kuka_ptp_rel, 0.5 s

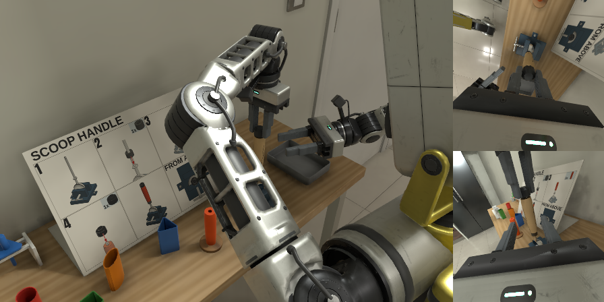R joints -66 122 39 117 60 31 -156, 445 -88 196, 36 93 -8, 93 -37 0, 50. L joints 118 3 -105 68 -59 89 166, 472 -25 248, 0 0 -100, 96 26 0, 26. Torso joints 380. Base. Camera -121 462 769, 66 -44 -61, -55 -83 0

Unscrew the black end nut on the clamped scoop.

L: PTP_REL {A1 -0.16, A2 -0.14, A3 0.22, A4 -0.17, A5 -0.14, A6 0.20, A7 -0.96}
L: GRIP(37.1)
